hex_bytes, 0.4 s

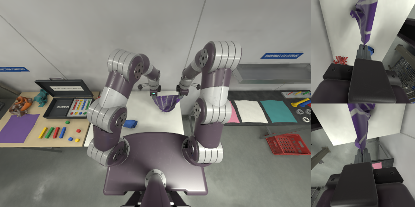R 184 646 433, 0 100 0, 0 0 100, 6. L -13 648 432, -1 100 0, 0 0 -100, 2. Base. Head 0 60. Camera 1838, 0 87 50, 100 0 0

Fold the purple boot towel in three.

800800800800800800ECE801800800800800800F82800800800800800
